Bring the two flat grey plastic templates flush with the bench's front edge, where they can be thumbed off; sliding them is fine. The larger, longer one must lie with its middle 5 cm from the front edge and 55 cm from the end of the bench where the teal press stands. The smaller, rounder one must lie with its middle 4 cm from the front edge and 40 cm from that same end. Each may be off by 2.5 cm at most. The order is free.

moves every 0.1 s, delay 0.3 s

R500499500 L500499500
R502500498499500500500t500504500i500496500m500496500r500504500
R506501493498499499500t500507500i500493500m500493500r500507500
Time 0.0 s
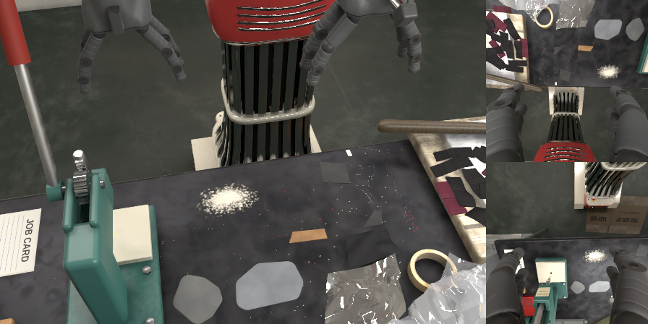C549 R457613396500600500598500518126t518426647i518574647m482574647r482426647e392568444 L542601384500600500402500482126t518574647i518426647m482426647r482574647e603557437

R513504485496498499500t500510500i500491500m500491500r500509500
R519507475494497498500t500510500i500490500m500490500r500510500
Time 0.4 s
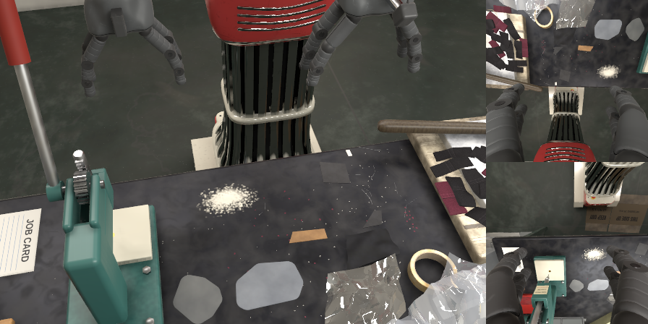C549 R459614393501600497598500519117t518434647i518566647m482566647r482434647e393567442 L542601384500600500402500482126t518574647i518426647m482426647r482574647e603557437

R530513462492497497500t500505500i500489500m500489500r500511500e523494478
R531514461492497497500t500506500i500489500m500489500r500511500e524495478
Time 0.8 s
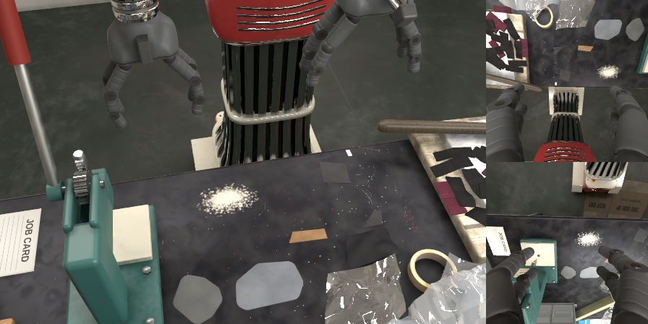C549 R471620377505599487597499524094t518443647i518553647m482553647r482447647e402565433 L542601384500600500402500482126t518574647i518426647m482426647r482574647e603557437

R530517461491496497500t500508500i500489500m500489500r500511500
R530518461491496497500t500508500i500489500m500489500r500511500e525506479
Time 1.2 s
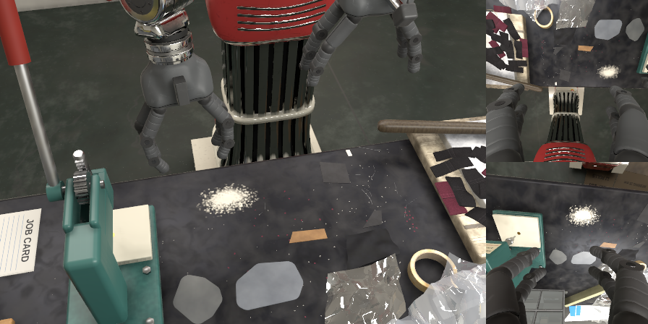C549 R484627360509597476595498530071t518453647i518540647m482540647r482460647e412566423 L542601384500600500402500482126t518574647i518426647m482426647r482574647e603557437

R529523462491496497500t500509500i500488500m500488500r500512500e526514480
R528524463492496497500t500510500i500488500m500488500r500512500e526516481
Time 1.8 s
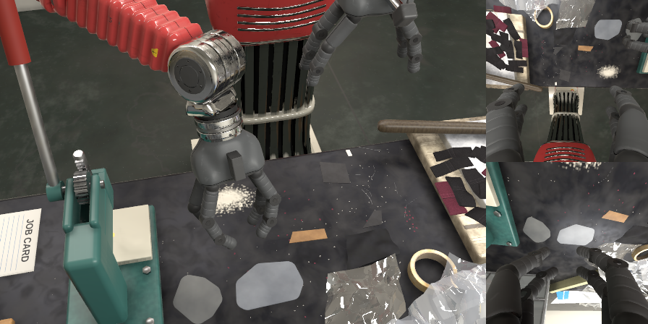C549 R502641336517591461593499537034t518470647i518520647m482520647r482480647e429574410 L542601384500600500402500482126t518574647i518426647m482426647r482574647e603557437

R512524484493497498500t500504500i500499500m500499500r500501500
R506515491495499498500i500496499m500496499r500504499
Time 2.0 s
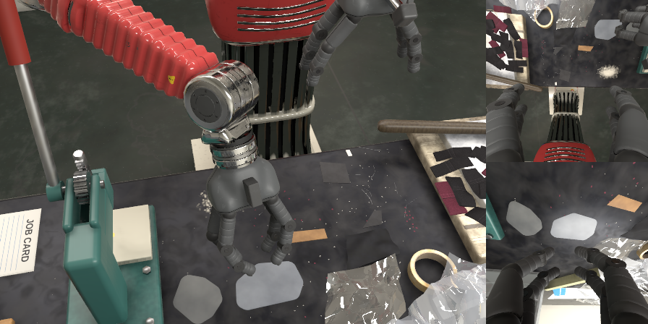C549 R507648330520588457592499540026t518477646i518519646m482519647r482481646e434578407 L542601384500600500402500482126t518574647i518426647m482426647r482574647e603557437

R503508496497499499500t500506498i500490497m500490497r500510497
Rt500501500i500499500m500499500r500501500
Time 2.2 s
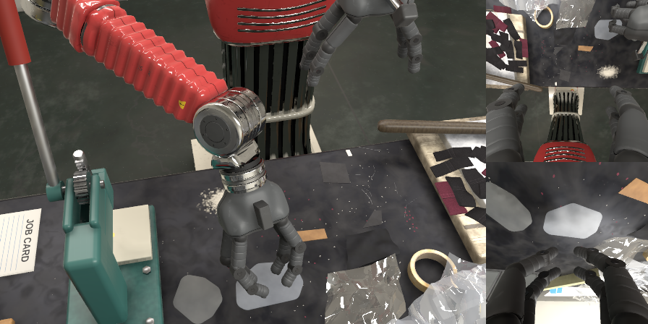C549 R510654326522585453591500542022t518480647i518518646m482518646r482482646e436582406 L542601384500600500402500482126t518574647i518426647m482426647r482574647e603557437

Ri500503501m500503501r500497501
Rt500499501
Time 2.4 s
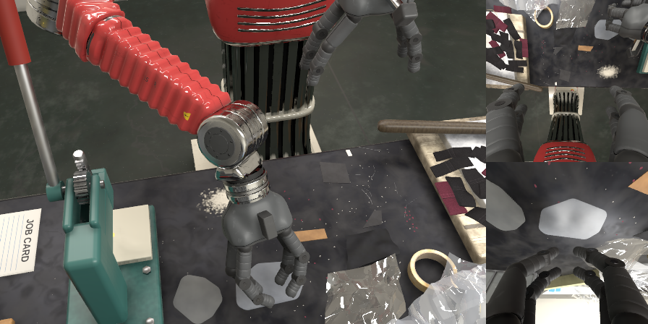C549 R511656325523584451590500543016t518482646i518514645m482514645r482486645e437584405 L542601384500600500402500482126t518574647i518426647m482426647r482574647e603557437

Ri500503501m500503501r500497501
hold
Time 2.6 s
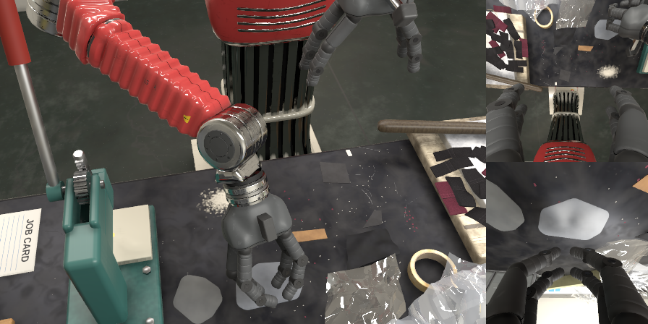C549 R511656325523584451590500543016t518482646i518515646m482515646r482485646e437584405 L542601384500600500402500482126t518574647i518426647m482426647r482574647e603557437

hold
R500497500
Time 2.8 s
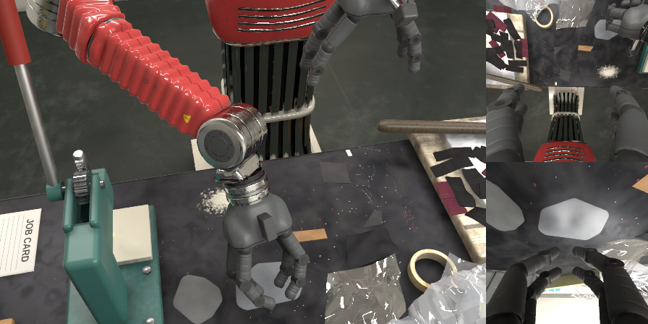C549 R511656325523584451590500543019t518482647i518517646m482517646r482483646e437584405 L542601384500600500402500482126t518574647i518426647m482426647r482574647e603557437

hold
hold
hold
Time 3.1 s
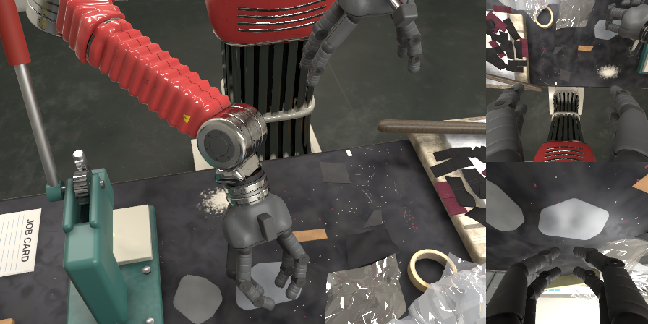C549 R511656325523584451590500543019t518482647i518517647m482517647r482483647e437584405 L542601384500600500402500482126t518574647i518426647m482426647r482574647e603557437

R499508500
R499516499
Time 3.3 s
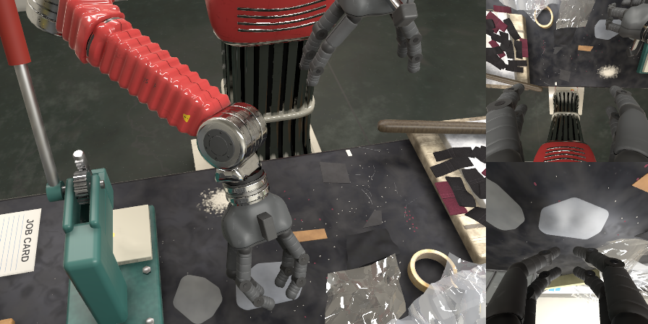C549 R511656325523584451590500543019t518482647i518517647m482517647r482483647e437584405 L542601384500600500402500482126t518574647i518426647m482426647r482574647e603557437

R499519499e503508498
R500516499e503505499
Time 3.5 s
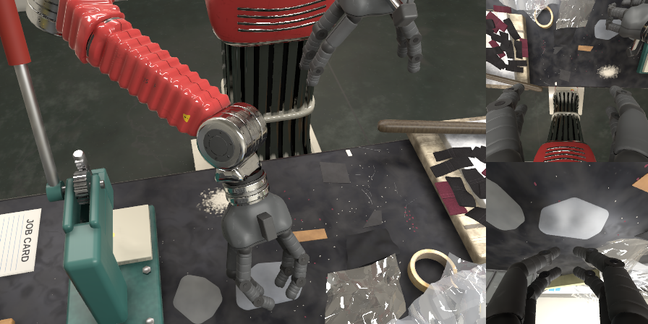C549 R510657325523584451590500543019t518482647i518517647m482517647r482483647e437584405 L542601384500600500402500482126t518574647i518426647m482426647r482574647e603557437

R500511500
R499509501
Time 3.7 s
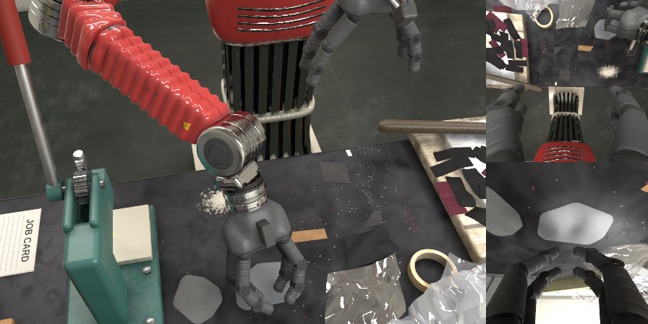C549 R510662324523584451590500543019t518482647i518517647m482517647r482483647e437586405 L542601384500600500402500482126t518574647i518426647m482426647r482574647e603557437

R497506504
R494506508t500499500
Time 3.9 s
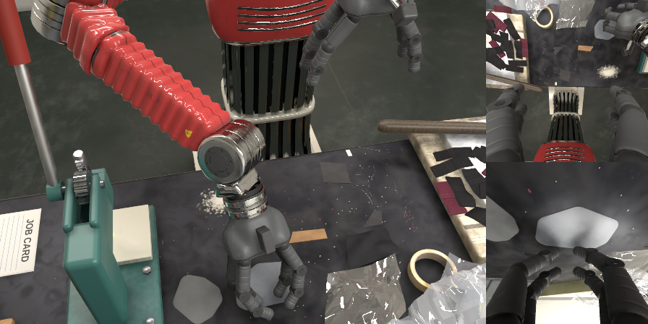C549 R510664324523584451590500543018t518483646i518517646m482517647r482483647e438587404 L542601384500600500402500482126t518574647i518426647m482426647r482574647e603557437

R490506515i500502501
R487506522
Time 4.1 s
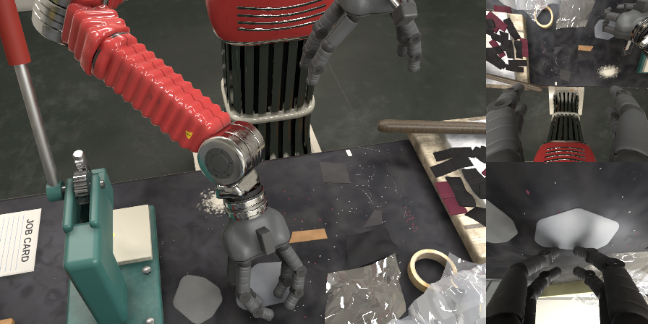C549 R510664324524584450590500543018t518483646i518517646m482517647r482483647e438587404 L542601384500600500402500482126t518574647i518426647m482426647r482574647e603557437

R485506530
R486506535t501499501i500503502e477492510
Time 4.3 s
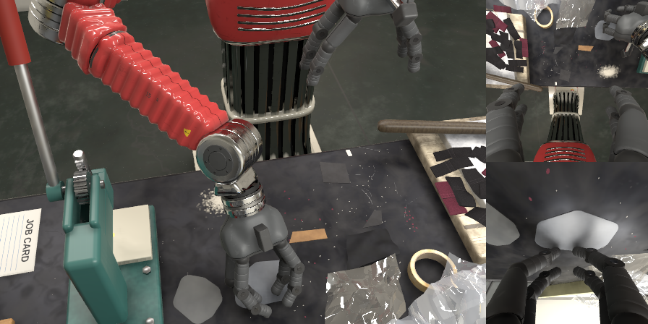C549 R509664327524583450590500543017t518483646i518516646m482517647r482483647e435587405 L542601384500600500402500482126t518574647i518426647m482426647r482574647e603557437

R489506538i500504502
R493505538
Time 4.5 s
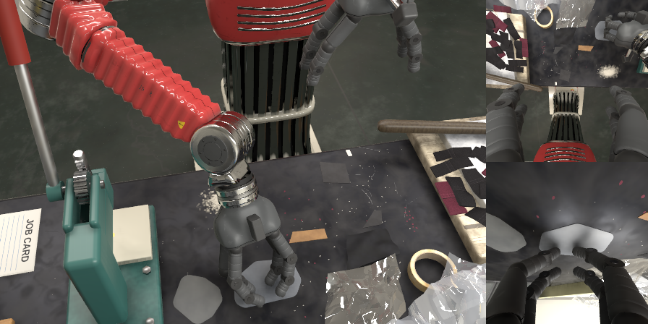C549 R506664332524583450590500543017t518483646i518516646m482517647r482483647e430585407 L542601384500600500402500482126t518574647i518426647m482426647r482574647e603557437

R498505538t501498501i500505502
R502504538i500506503
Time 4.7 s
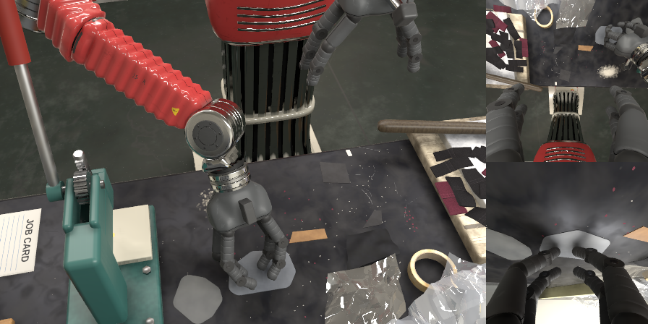C549 R504664340524583450590500543017t518483646i518516646m482517647r482483647e425583409 L542601384500600500402500482126t518574647i518426647m482426647r482574647e603557437

R507505539i500506502
R510505538i500506502
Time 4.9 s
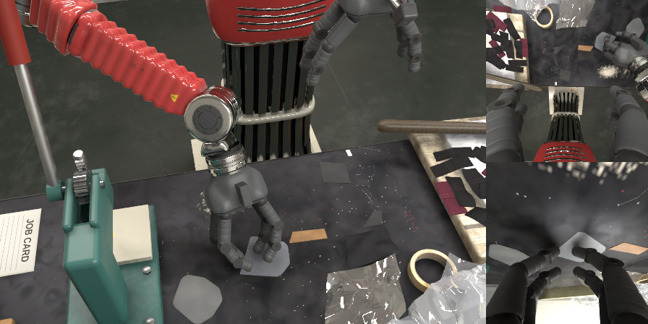C549 R503664347524583450590500543017t518482647i518516646m482517647r482483647e422583411 L542601384500600500402500482126t518574647i518426647m482426647r482574647e603557437

R513506536i500506502e503501498
R515506535t500500501i500506502e508499496
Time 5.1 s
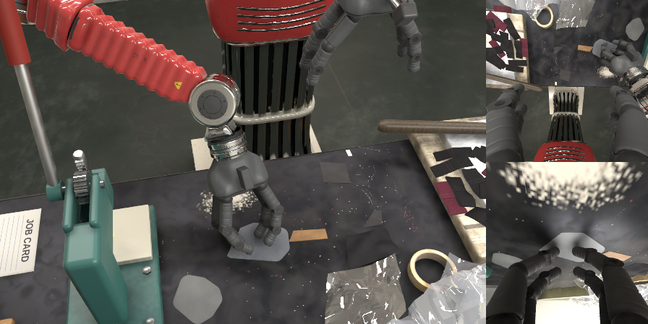C549 R505664355523583450590500543018t519482647i518516646m482517647r482483647e420582412 L542601384500600500402500482126t518574647i518426647m482426647r482574647e603557437

R518506535
R518506532
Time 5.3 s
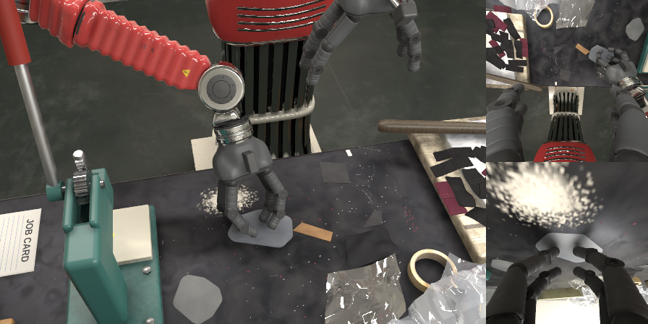C549 R507664362523583450590501543020t519482647i518517646m482517647r482483647e421582412 L542601384500600500402500482126t518574647i518426647m482426647r482574647e603557437

R518506530t501500500
R517506526
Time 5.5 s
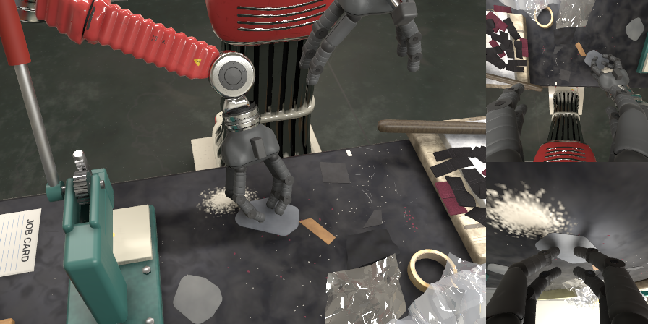C549 R511664369523584450590501543020t518481647i518518647m482517647r482483647e423581411 L542601384500600500402500482126t518574647i518426647m482426647r482574647e603557437

R512506518t501501499
R508506512
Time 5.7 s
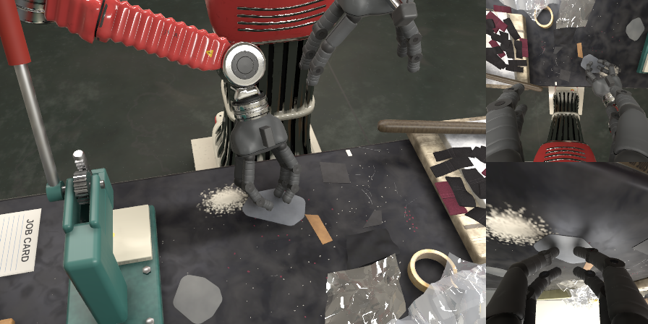C549 R515664375523584450590501543020t518481648i518517646m482517647r482483647e426581410 L542601384500600500402500482126t518574647i518426647m482426647r482574647e603557437

R503506507
R501506504t501502500i500507503
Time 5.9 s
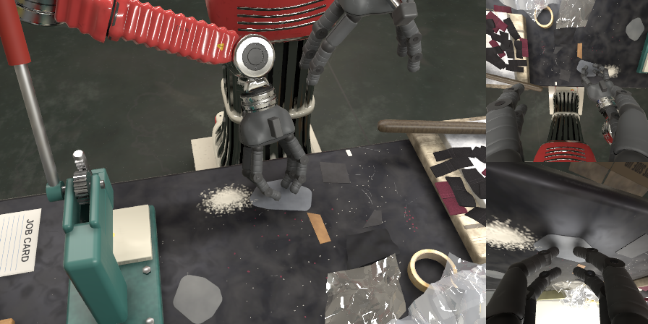C549 R517664379523584450590500543020t518481647i518517646m482517647r482483647e428582409 L542601384500600500402500482126t518574647i518426647m482426647r482574647e603557437

hold
Ri500508503
